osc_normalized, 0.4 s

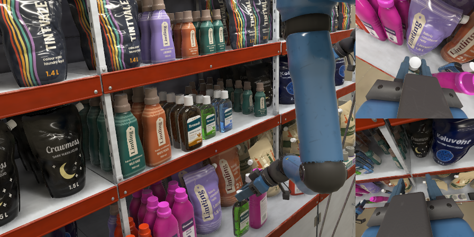R 546 -209 569, 72 35 -60, 44 -90 0, 57. L 322 283 191, 56 53 -64, 69 -73 0, 30. Base. Camera -627 782 810, 92 -27 -28, -31 -95 -8

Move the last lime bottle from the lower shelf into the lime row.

[0.000, 0.000, 0.000, 0.000, 0.000, 0.000, -0.20, 0.133, -0.061, 0.503, 0.009, -0.002, -0.015, 0.57, 0.000, 0.000, 0.000]
